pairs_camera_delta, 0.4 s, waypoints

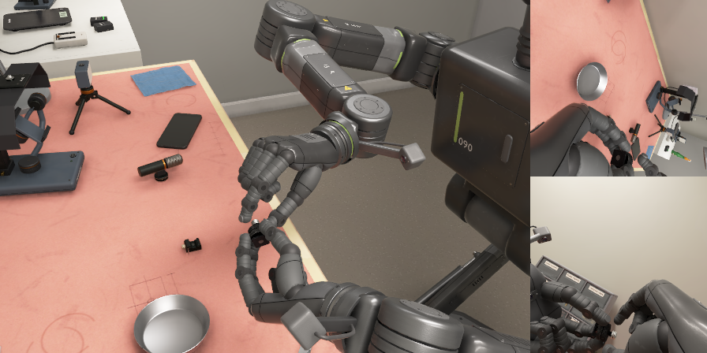R -8 51 603, -53 84 -13, -51 -44 -74, 15, tips 15 27 124, 15 69 126, 6 44 74, -10 40 66, -21 39 60. L -7 73 587, -29 -71 64, 59 -66 -46, 14, tips 16 -31 124, 24 -58 125, 7 -61 125, -10 -43 56, -22 -42 51. Camera 616, 0 -81 -58

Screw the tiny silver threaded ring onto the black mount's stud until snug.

R: position x=+1 y=+1 z=-2 rotation rx=+8.8 ry=+7.1 rz=+11.6 grip=-11 thumb thumb_x=+1 thumb_y=+10 thumb_z=-2 index index_x=+1 index_y=-11 index_z=-2 middle middle_x=+0 middle_y=+0 middle_z=-2 ring ring_x=+0 ring_y=+1 ring_z=-2 little little_x=+0 little_y=+0 little_z=-2 | L: position x=+0 y=+0 z=+0 rotation rx=+0.5 ry=+1.9 rz=-1.4 grip=-14 thumb thumb_x=+2 thumb_y=-24 thumb_z=-9 index index_x=-2 index_y=+12 index_z=-5 middle middle_x=-1 middle_y=+14 middle_z=-7 ring ring_x=+0 ring_y=+1 ring_z=+0 little little_x=+0 little_y=+0 little_z=+0
